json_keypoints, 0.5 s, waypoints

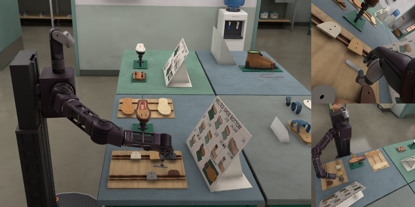R 530 -329 24, 1 3 -100, 29 96 4, 14, tips 14 21 90, 14 57 91, 5 36 62, -8 33 55, -18 33 50. Base. Camera 283 -1721 970, 13 90 -41, 99 -14 2
{"arm": {"points": [528.9, -333.3, 143.9, 525.1, -345.2, 23.3, 534.8, -313.2, 24.5], "thumb": [13.8, 20.7, 90.4], "index": [14.3, 57.3, 91.1], "middle": [5.0, 36.4, 62.1], "ring": [-8.3, 33.4, 55.3], "little": [-18.2, 33.3, 49.5]}, "base": [0.0, 0.0, 0.000]}

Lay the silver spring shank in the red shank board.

{"arm": {"points": [528.0, -332.7, 115.9, 524.1, -344.7, -4.6, 533.8, -312.6, -3.4], "thumb": [13.8, 20.4, 90.6], "index": [14.3, 57.8, 91.0], "middle": [5.0, 36.5, 62.8], "ring": [-8.4, 33.8, 55.4], "little": [-18.0, 33.3, 49.5]}, "base": [0.1, 0.0, 0.000]}
